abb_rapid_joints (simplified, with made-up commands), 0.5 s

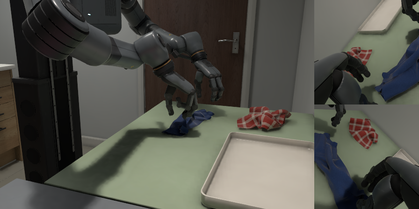R joints 45 47 -89 128 13 -70 86, 378 10 71, -14 4 -99, 94 33 -12, 25, tips 17 26 123, 25 67 125, 6 67 125, -13 40 67. L joints -16 66 -24 132 31 -43 23, 415 243 74, 0 -1 -100, -88 47 0, 56, tips 17 -11 124, 27 -83 125, 6 -83 125, -13 -40 67. Torso joints 724. Base. Camera 641 -837 333, -36 90 -26, 93 37 0
T_ROB_R: MoveAbsJ [44.6,47.1,-89.3,128.4,13.3,-70.2,86.3], v10, fine, tool0;
T_ROB_R: g_MoveTo 25.1;
T_ROB_R: Set_thumb [17.2,25.9,123.3];
T_ROB_R: Set_index [25.4,67.5,125.0];
T_ROB_R: Set_middle [5.6,67.4,124.8];
T_ROB_R: Set_ring [-13.1,40.0,66.7];
T_ROB_L: MoveAbsJ [-16.1,66.1,-24.5,132.4,31.4,-43.5,23.4], v10, fine, tool0;
T_ROB_L: g_MoveTo 55.7;
T_ROB_L: Set_thumb [16.5,-10.8,123.6];
T_ROB_L: Set_index [26.8,-82.8,124.7];
T_ROB_L: Set_middle [5.6,-83.2,125.0];
T_ROB_L: Set_ring [-13.1,-40.2,66.6];
Set_torso [723.9];
Set_base [0.0,0.0,0.0];

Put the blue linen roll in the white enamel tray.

T_ROB_R: MoveAbsJ [39.7,40.6,-93.2,128.6,-1.6,-87.5,98.3], v60, fine, tool0;
T_ROB_R: g_MoveTo 24.9;
T_ROB_R: Set_thumb [16.9,25.2,123.9];
T_ROB_R: Set_index [25.9,67.6,125.1];
T_ROB_R: Set_middle [5.6,67.3,124.8];
T_ROB_R: Set_ring [-13.2,39.8,66.7];
T_ROB_L: MoveAbsJ [-16.1,66.0,-24.5,132.4,31.3,-43.5,23.5], v10, fine, tool0;
T_ROB_L: g_MoveTo 56.0;
T_ROB_L: Set_thumb [16.6,-10.5,123.5];
T_ROB_L: Set_index [26.7,-83.0,124.7];
T_ROB_L: Set_middle [5.6,-83.3,125.0];
T_ROB_L: Set_ring [-13.3,-40.5,66.2];
